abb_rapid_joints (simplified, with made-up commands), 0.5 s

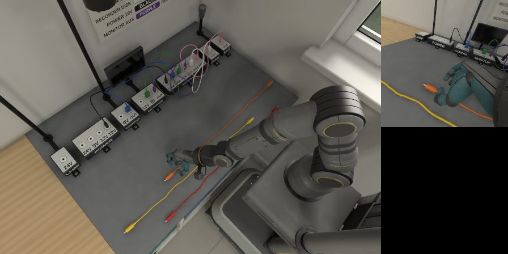R joints -24 21 16 131 17 -20 27, 399 300 836, -1 53 -85, 100 1 0, 12, tips 15 22 90, 15 56 92, 5 37 62. Torso joints 492. Base. Camera 213 452 1655, 29 -34 -90, -69 -72 5
MoveAbsJ [-23.7,21.1,15.7,130.9,17.5,-19.5,27.2], v10, fine, tool0;
g_MoveTo 11.9;
Set_thumb [14.5,22.1,90.4];
Set_index [14.8,56.5,91.6];
Set_middle [5.4,36.7,62.4];
Set_torso [492.1];
Set_base [0.0,0.0,0.0];

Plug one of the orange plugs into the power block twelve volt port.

MoveAbsJ [-27.7,29.7,14.6,127.4,20.3,-25.2,25.2], v80, fine, tool0;
g_MoveTo 12.1;
Set_thumb [14.5,21.9,90.5];
Set_index [14.8,56.5,91.5];
Set_middle [5.4,36.7,62.5];
